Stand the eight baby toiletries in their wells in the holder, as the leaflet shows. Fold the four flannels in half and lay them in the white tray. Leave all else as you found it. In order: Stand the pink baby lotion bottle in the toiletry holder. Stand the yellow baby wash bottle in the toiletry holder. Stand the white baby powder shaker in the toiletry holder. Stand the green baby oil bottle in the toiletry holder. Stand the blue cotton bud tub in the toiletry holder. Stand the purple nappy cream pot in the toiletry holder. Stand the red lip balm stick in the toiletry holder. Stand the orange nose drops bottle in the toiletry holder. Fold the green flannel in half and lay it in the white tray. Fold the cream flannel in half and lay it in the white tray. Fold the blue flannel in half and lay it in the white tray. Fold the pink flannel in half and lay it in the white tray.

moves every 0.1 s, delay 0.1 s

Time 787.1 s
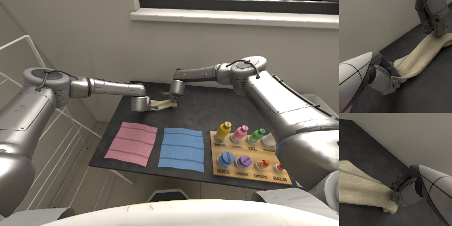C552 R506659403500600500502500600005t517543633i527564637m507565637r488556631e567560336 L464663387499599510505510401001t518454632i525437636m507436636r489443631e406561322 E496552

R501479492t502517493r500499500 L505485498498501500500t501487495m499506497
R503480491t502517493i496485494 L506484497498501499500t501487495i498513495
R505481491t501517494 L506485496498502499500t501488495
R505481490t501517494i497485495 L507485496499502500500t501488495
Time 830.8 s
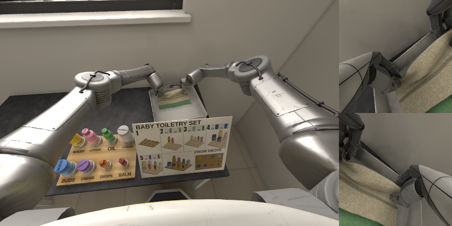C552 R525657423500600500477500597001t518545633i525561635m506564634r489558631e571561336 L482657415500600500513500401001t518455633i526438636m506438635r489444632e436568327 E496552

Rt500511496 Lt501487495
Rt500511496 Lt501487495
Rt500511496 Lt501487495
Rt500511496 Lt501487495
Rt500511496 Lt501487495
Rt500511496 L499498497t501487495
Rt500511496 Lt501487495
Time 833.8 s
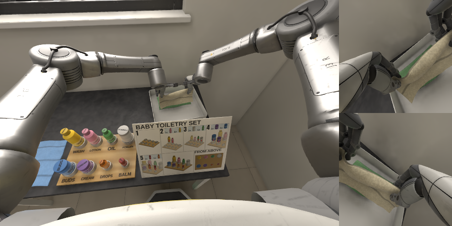C552 R530636399500600500478501597001t518544633i525561635m506563635r489557631e584525333 L488636391500600500512500401001t518455633i526438636m506438635r489444632e420548328 E496552

Rt501512495 Lt501487495
Rt501512495 Lt501487495
R500499498t501513495 Lt501487495
Rt501513496 Lt501487495
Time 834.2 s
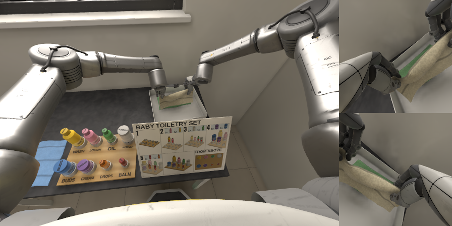C552 R530636398500600499478501597001t518544633i525561635m506563635r489557631e584525333 L488636390500600500512500401001t518455633i526438636m506438635r489444632e420548328 E496552

Rt501513496 Lt501487495
Rt501513495 Lt501487495
Rt501512495 L499500499t501487495
Rt501512495 Lt501487495
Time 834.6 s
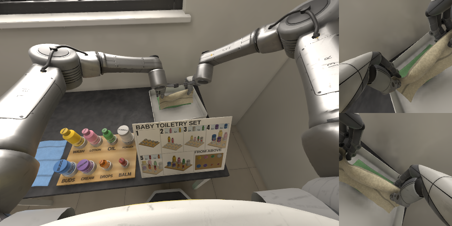C552 R531636398500600499478501597001t518545633i525561635m506563635r489557631e585525333 L488636390500600500512500401001t518455633i526438636m506438635r489444632e420548328 E496552

Rt501513495 L500499499t501487495
Rt501513495 Lt501487495
Rt501513495 Lt501487495
Rt501513495 Lt501487495
R499500498t501513495 L499500499t501487495
R499502498501501500500t501513495 L499502499t501487495
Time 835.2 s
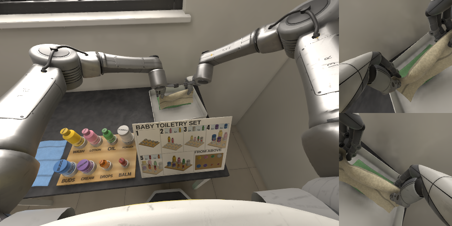C552 R530636398500600499478501597001t518545633i525561635m506563635r489557631e584525333 L488636391500600500512500401001t518455633i526438636m506438635r489444632e420548328 E496552

R499505499t501513495 L499505499501500500500t501487495
R500508499t501513495 L499507500t501487495
R500510500t501513495 L499509502t501487495
R498510502t501513495 L499510504t501487495
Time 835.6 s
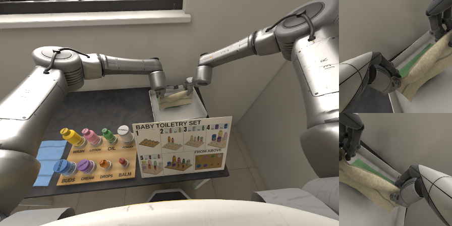C552 R530640399500600500478500598001t518545633i525561635m506563635r489557631e584528334 L488640392500600500512500401001t518455633i526438636m506438635r489444632e421550328 E496552

R497510505t501513495 L498510505t501487495
R498510507501500500500t501513495 L497510506t501487495
R498510507t501513495 L497509507t501487495
R497508507t501513495 L497508508t501487495
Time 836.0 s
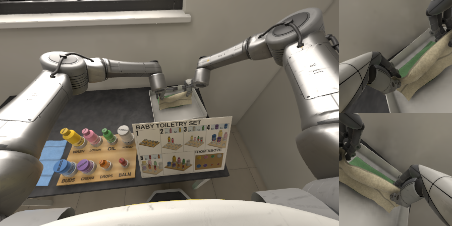C552 R529645403500600500478500598001t518545633i525561635m506563635r489557631e581533335 L487645395500600500512500401001t518455633i526438636m506438635r489444632e423554328 E496552

R498507507t501513495 L497508509501501500500t501487495
R498507508t501513495 L497507509t501487495
R497508508t501513495 L497507509t501487495
R497507508t501513495 L497507509t501487495
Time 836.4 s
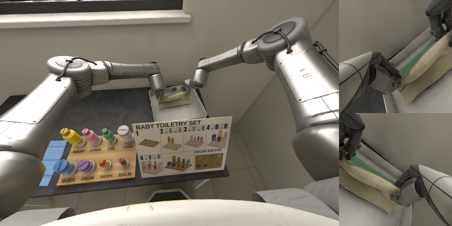C552 R529649407500600500478500598001t518545633i525561635m506563635r489557631e578538336 L486649400500600500511500401001t518455633i526438636m506438635r489444632e425557328 E496552

R497508508501501501500t501513495 L497507509t501487495
R497508508t501513495 L497507509500501499500t501487495
R498508507500501500500t501513495 L497508509t501487495
R498508507t501513495 L497509509t501487495
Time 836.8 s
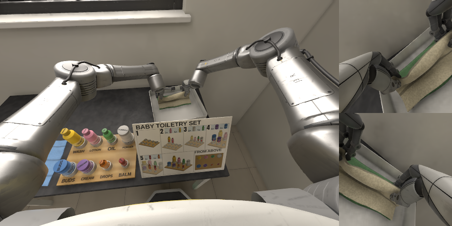C552 R528652411500600500480500598001t518545633i525561635m506563635r489557631e576544336 L485652404501600500510500401001t518455633i526438636m506438635r489444632e427561328 E496552

R497508507t501513495 L497508509t501487495
R497508507t501513495 L497508509501501500500t501487495
R498507506501501500500t501513495 L498507507t501487495
R498506504t501513495 L497506506t501487495
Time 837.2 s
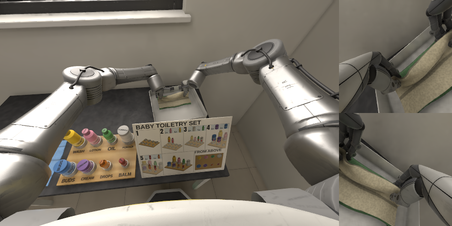C552 R527657415500600500480500598001t518545633i525561635m506563635r489557631e574551336 L484657408500600500509500400001t518455633i526438636m506438635r489444632e430565327 E496552

R498503503t501513495 L498504504t501487495
R499502501t501513495 L499502502t501487495
R499501499t501513495 Lt501487495
Rt501513495 Lt501487495
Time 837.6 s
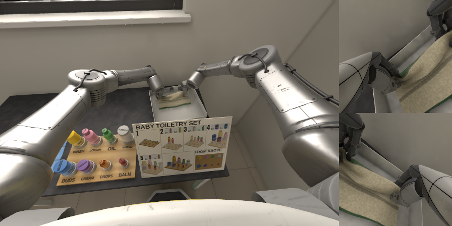C552 R527658416500600500481500598001t518545633i525561635m506563635r489557631e573554336 L483658410500600500509500400001t518455633i526438636m506438635r489444632e432567327 E496552

Rt501513495 Lt501487495
Rt501513495 Lt501487495
Rt501513495 Lt501487495
R499498499t500509496i499492497m500497498r500501500 L499499499t500490496i498510496m500504498r500498500
Rt499499499i500500499m501502500r500508501 L499498500t499501499i499501498m500498499r500492500
R499498500t498488501i500508500m501508500r500512500 L499498501t498512501i499493499m500492500r500489500
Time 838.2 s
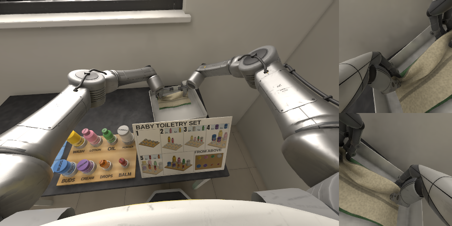C552 R526658417500600500480500598001t518544633i525561635m506563635r489558631e573554336 L483658410500600500509500400002t518455633i526438636m506437635r489443631e432567327 E496552

R498498501t497485501i500511500m500509500r500509499 L499498502t497515502i499491500m500491500r500486500
R498498502t498486502i500510501m500507501r500509500 L498498503t497515501i499490500m500492500
R499498503t499494501i500504501 L498498503t499507500i500495500m500497500
R499498503i500501500 L498498503t500502500i500499500
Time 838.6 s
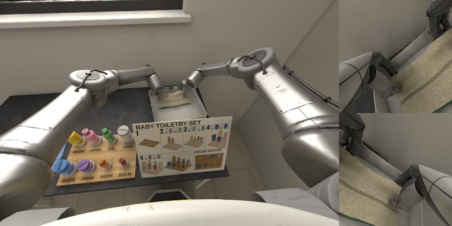C552 R526658418500600500480500598027t515529634i525572635m506572635r489571631e573556336 L483658412500600500509500400027t515471634i525428635m506427635r489428631e433567327 E496552

R498497503 L499498503
R498496503m500499500 L499496503
R499494502 L499494502
R499492501 L499492502
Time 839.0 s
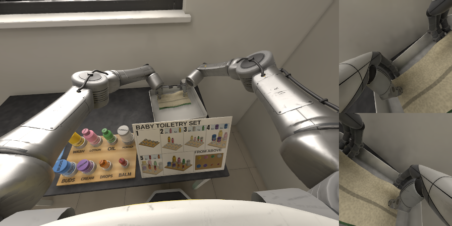C552 R526657421500600500480500598027t515529635i525572635m506572636r489573631e572557336 L483656414500600500509500400028t515471634i525428635m506427635r489428631e434567327 E496552

R498490501 L498490501
R498489501 L498489501
R498487501 L498488502
R499486502 L499486503
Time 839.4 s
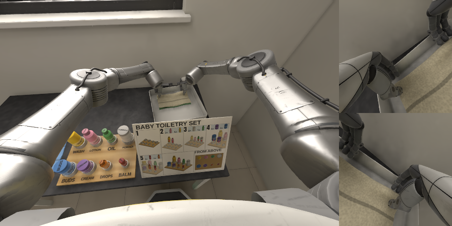C552 R525652422500600500481500598027t515529635i525572635m506572636r489573631e572555336 L482653416500600500509500400028t515471634i525428635m506427635r489428631e434565328 E496552

R499485503 L499485503
R498485502 L498486503
R498485501 L498485502
R498485500 L499485500
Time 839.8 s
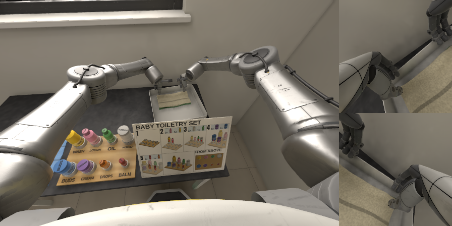C552 R525647424500600500481500598027t515529635i525572635m506572636r489573631e573553337 L482648418500600500509500400028t515471634i525428635m506427635r489428631e433562328 E496552

R499486498i500499500 L499485498r500499500
R501484495i500501500m500501499r500501500 L500483494i500499500m500499500
R503480491i500499500m500500499r500499500 L501480490500499500500
R504476486t500497499i500503500m500503500r500503500e509476499 L503477483500498500500t500503500i500497500m500497500r500497500
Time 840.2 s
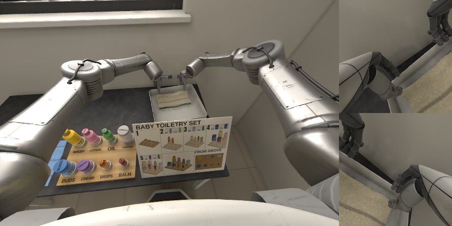C552 R525641423500600501481499598027t515529635i525573635m506572635r489573632e575546336 L482641417500600501510501400028t515471634i525427635m506427635r489427632e430557329 E496552

R506476479500499500500t500500499i500500501m500500501r499500500 L505476475500498500500t500501500i500499500m501500500r500499500
R508476474499498500500t500497499i500503500m500503500r500503500 L505476471499497500500t499503500i500497500m500497500r500497500e486483499
R509476472499498500500t500499500r500501500 L505477468499496500500t500501500i500499500m500499500r500499500e488484499
R509477472t499496501i500504500m500504500r500504500 L506477468499496501500t499504500i500497500m500496500r500497500e491484499
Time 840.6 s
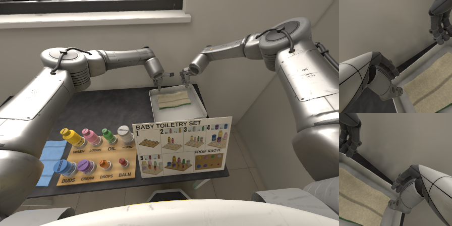C552 R528632415500600501479499598031t515527634i525574636m506574635r489575632e583531334 L484631407501600501514501401033t515474634i525425635m506425635r489424632e422547329 E496552

R509477472499499500500t500498500 L506478468499497501500t500502500m500498500e493484500
R508479474499498500500t499496500i500504500m500504500r500504500 L506480471499497500500t499503500i500497500m500497500r500497500
R507482478t500498500i500502500m500502500r500502500 L505483476499497500500t500501500m500499500
R505487483t500498500i500502500m500502500r500502500 L504486482t500503500i500497500m500497500r500497500
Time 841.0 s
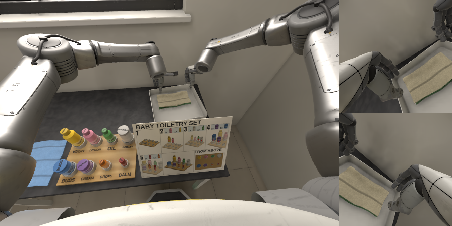C552 R532621404499600501477499597040t514523634i525579636m507579635r488579632e590519330 L487621394501600502519501402039t514477634i525421635m506421635r489421632e419539328 E496552

R503492488t499495500i500504500m500505500r500505500 L502491487t499505500i500495500m500495500r500495500
R501495493i500504500 L500495493499499500500t499505500
hold
hold
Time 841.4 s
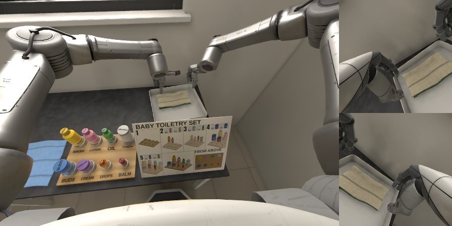C552 R534619401499600500477500597049t513518634i525583636m507584635r488584632e592516328 L487619390500600501520501402049t513482634i525417635m506416635r489416632e418537328 E496552

L500499498
hold
B500502500
B499506500
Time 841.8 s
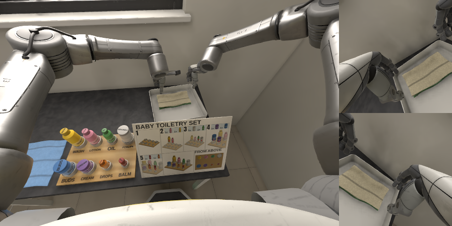C552 R533619401499600500477500597049t513518634i525583636m507584635r488584632e591517328 L487619390500600500520500402049t513482634i525416635m506416635r489416632e418537328 E496552

B498512500
L497499499500500500500 B497519500
B496526500
L497499498 B495532500
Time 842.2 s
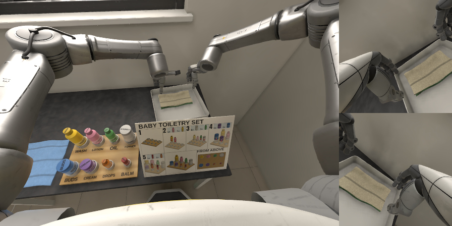C552 R533619401499600500477500597049t513518634i525583636m507584635r488584632e589516328 L487619390500600500520500402049t513482634i525416635m506416635r489416632e415537327 E496552

B495537501
B494542501
B493547500
B492552500
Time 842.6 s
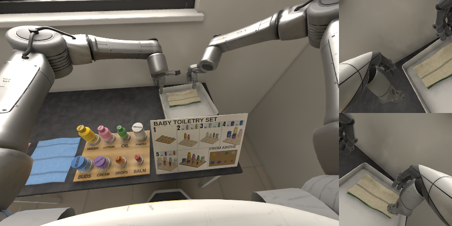C552 R533619401499600500477500597049t513518634i525583636m507584635r488584632e588516327 L487619390500600500520500402049t513482634i525416635m506416635r489416632e415537327 E496552

B492557501
B491561501
B491564501
B490567501
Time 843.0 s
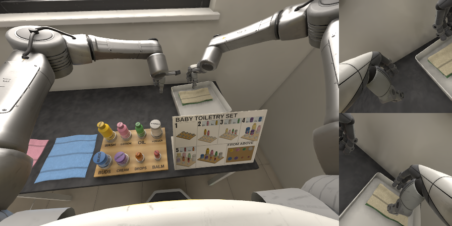C552 R533619401499600500477500597049t513518634i525583636m507584635r488584632e591516328 L487619390500600500520500402049t513482634i525416635m506416635r489416632e418537328 E496552

B490569501
B490570500
B490571500
B489572501
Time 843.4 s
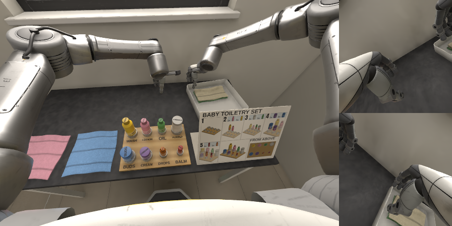C552 R533619401499600500477500597049t513518634i525583636m507584635r488584632e588517327 L487619390500600500520500402049t513482634i525416635m506416635r489416632e415537327 E496552

B489572501
B490571501
B490570501
B490569501
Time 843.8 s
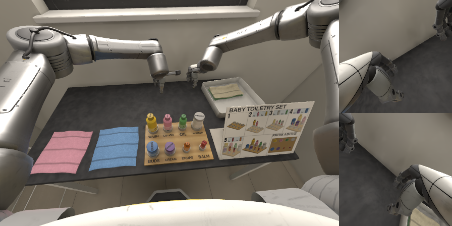C552 R534619401499600500477500597049t513518634i525583636m507584635r488584632e588517328 L487619390500600500520500402049t513482634i525416635m506416635r489416632e415537327 E496552

B490567501
B491564501
B491560500
B492556500
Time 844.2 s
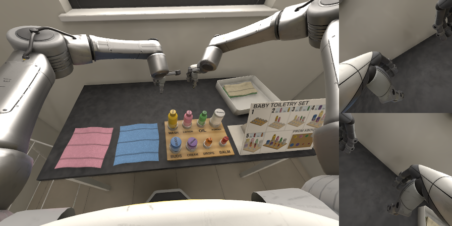C552 R534619401500600500477500597049t513518634i525583636m507584635r488584632e589517328 L487619390500600500520500402049t513482634i525416635m506416635r489416632e416537327 E496552

B492552501
B493547501
B494542500
B495537500
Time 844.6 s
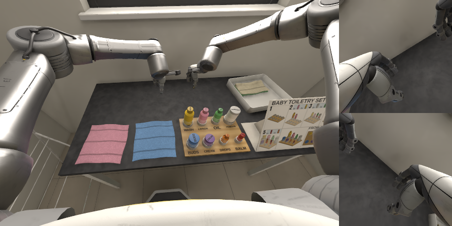C552 R534619401500600500477500597049t513518634i525583636m507584635r488584632e590517328 L488619390500600500520500402049t513482634i525416635m506416635r489416632e417537328 E496552

B495531500
B496524500
B497519501
B499513500
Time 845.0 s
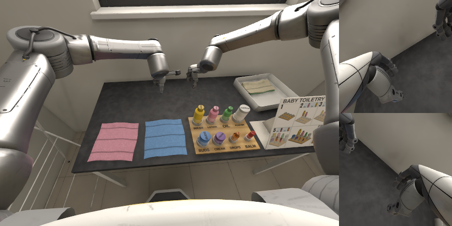C552 R534619401500600500477500597049t513518634i525583636m507584635r488584632e592517328 L487619390500600500520500402049t513482634i525416635m506416635r489416632e419537328 E496552

hold
hold
R502500499500499500500
Re496500502
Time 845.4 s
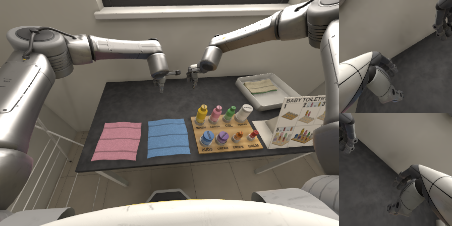C552 R534619401500600500476500597049t513518634i525583636m507584635r488584632e592517328 L487619390500600500520500402049t513482634i525416635m506416635r489416632e419537328 E496552

hold
hold
hold
hold
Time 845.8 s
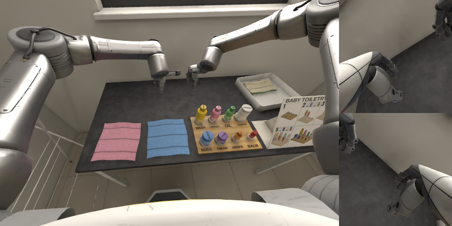C552 R534619401500600500476500597049t513518634i525583636m507584635r488584632e591516329 L487619390500600500520500402049t513482634i525416635m506416635r489416632e419537328 E496552

hold
hold
R496500494500501500500 L496500495
R492500489t500499500i500501500m500501500r500501500 L492501492500501500500t500501500i500499500m500499500r500499500
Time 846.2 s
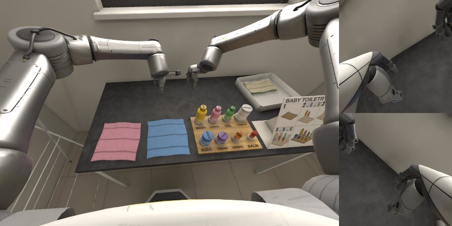C552 R533619401500600500476500597049t513518634i525583636m507584635r488584632e590516328 L487619390500600500520500402049t513482634i525416635m506416635r489416632e418537328 E496552

R488501484500502500500 L487502488500502500500
R484503480500503500500i500501500 L484502485500503500500
R481504476500504499500t500499500i500502500m500501500r500501500 L481503482500504500500t500501500i500499500m500499500r500499500
R479504472500504499500t500499500 L479505480500504500500t500501500m500499500
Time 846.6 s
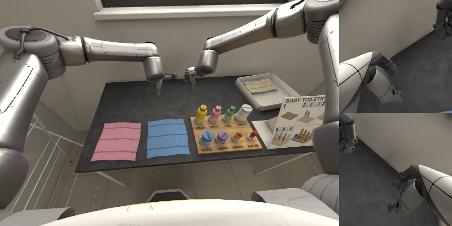C552 R528621394499600500480500598051t513517634i525584636m507585635r488585632e586513329 L482621385500600501517501401051t513483634i525416635m506415635r489415632e410536325 E496552

R480505471500504499500t500498500m500501500r500502500 L479506478499503500500t500502500i500498500m500498500r500498500
R483507471500504500500i500501500m500501500 L482507477499503500500i500499500m500499500
R489510471500503500500t500498500i500502500m500502500r500502500 L488510476500502500500t500502500i500498500m500498500r500498500
R494513471 L495513474500502500500m500499500
